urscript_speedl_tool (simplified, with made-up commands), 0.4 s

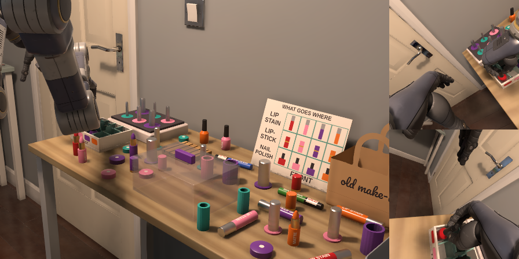R -358 447 1425, -1 100 3, -11 -3 99, 7, tips 15 36 124, 24 58 126, 6 57 126, -10 41 58, -22 41 53. L -493 347 1492, 0 100 0, -70 0 -72, 96, tips 15 12 123, 21 -106 124, 4 -106 125, -13 -107 122, -28 -104 102. Base. Camera 539, 1 33 94, 100 -2 0

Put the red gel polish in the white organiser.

right: speedl(in_tool([0.000, -0.002, 0.026, 0.00, 0.00, 0.00]), a=5)
right: rq_move(227)
right: set_thumb([-0.002, -0.022, 0.004])
right: set_index([0.004, 0.014, 0.002])
right: set_middle([0.000, 0.015, 0.003])
right: set_ring([0.000, 0.000, 0.000])
right: set_little([0.000, 0.000, 0.000])
left: speedl(in_tool([0.000, 0.000, 0.000, 0.00, 0.00, 0.00]), a=5)
left: rq_move(0)
left: set_thumb([0.000, 0.000, 0.000])
left: set_index([0.000, 0.000, 0.000])
left: set_middle([0.000, 0.000, 0.000])
left: set_ring([0.000, 0.000, 0.000])
left: set_little([0.000, 0.000, 0.000])
set_base([0.000, 0.000, 0.000])
